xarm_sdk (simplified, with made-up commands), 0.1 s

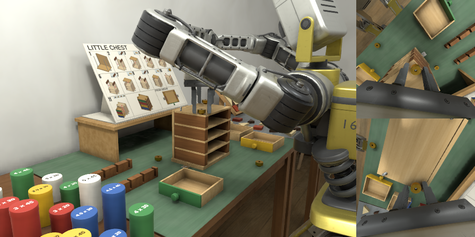R 429 -88 196, 0 0 -100, 78 62 0, 35. L 348 64 195, 0 0 -100, 78 62 0, 35. Base. Camera -141 825 383, 59 -77 -23, -79 -61 0
right.set_servo_cartesian([429.1, -88.1, 195.6, -179.8, 0.0, 128.4])
right.set_gripper_position(271)
left.set_servo_cartesian([347.9, 63.6, 195.1, 179.9, 0.0, 128.5])
left.set_gripper_position(269)
base.move(0.0, 0.0, 0.0)

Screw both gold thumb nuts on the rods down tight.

right.set_servo_cartesian([429.2, -88.1, 195.6, -179.9, -0.5, 156.4])
left.set_servo_cartesian([348.0, 63.6, 195.1, 179.9, 0.0, 156.5])
